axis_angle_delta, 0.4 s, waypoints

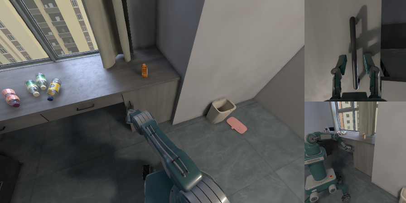R 697 354 160, 91 16 -37, -17 98 0, 32. Base. Head 0 50. Camera 20 157 1040, 64 0 -77, 0 -100 0

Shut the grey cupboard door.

position: -0.6 -0.2 0.3; rotation: -0.12 -0.95 0.30 0.1; gripper: 3.2
base: 0.0 0.0 0.0
head: -0.2 0.0
